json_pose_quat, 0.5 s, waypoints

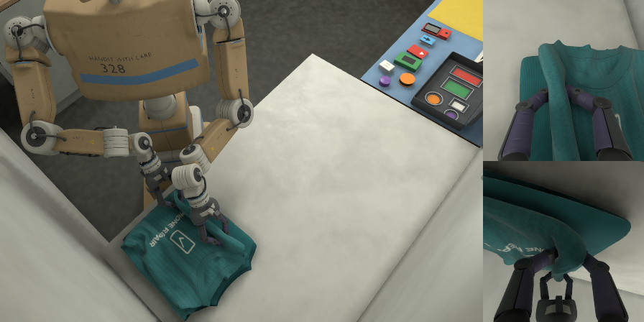R 427 53 65, 52 33 -79, -72 67 -19, 3, tips 0 -10 145, 0 9 145. L 567 176 66, 56 24 -79, 60 -78 19, 2, tips 0 8 145, 0 -10 144. Base. Camera 928 265 1163, -49 1 -87, 12 99 -6
{"right": {"position": [0.427, 0.053, 0.065], "rotation": [0.320, -0.405, 0.856, 0.039], "gripper": 0.003, "thumb": [0.000, -0.010, 0.145], "index": [0.000, 0.009, 0.145]}, "left": {"position": [0.567, 0.176, 0.066], "rotation": [0.015, -0.886, -0.335, -0.320], "gripper": 0.002, "thumb": [0.000, 0.008, 0.145], "index": [0.000, -0.010, 0.144]}, "base": [0.000, 0.000, 0.000]}

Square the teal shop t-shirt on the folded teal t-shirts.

{"right": {"position": [0.418, 0.064, 0.067], "rotation": [0.320, -0.405, 0.856, 0.040], "gripper": 0.000, "thumb": [0.000, 0.015, 0.130], "index": [0.000, -0.025, 0.123]}, "left": {"position": [0.558, 0.187, 0.067], "rotation": [0.016, -0.886, -0.335, -0.320], "gripper": 0.000, "thumb": [0.000, -0.016, 0.130], "index": [0.000, 0.021, 0.125]}}
